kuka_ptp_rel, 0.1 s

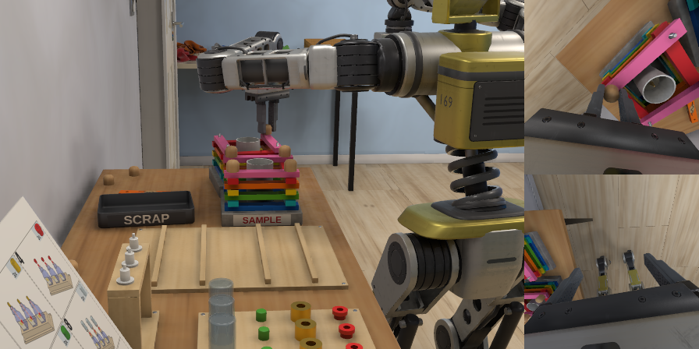R joints 104 20 -84 97 -76 98 -101, 402 -31 243, 0 0 -100, 0 -100 0, 110. L joints 80 53 -76 94 84 -96 -111, 473 281 125, 0 0 -100, -49 87 0, 26. Torso joints 368. Base. Camera -1221 733 509, 93 -24 -28, -25 -97 1

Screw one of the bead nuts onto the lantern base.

R: PTP_REL {A1 -0.08, A2 0.03, A3 -0.05, A4 0.09, A5 -0.08, A6 -0.08, A7 0.04}
L: PTP_REL {A1 0.14, A2 0.12, A3 -0.37, A4 0.10, A5 0.06, A6 0.27, A7 -11.91}
L: GRIP(0.0)
SET_torso({t1 0.9})
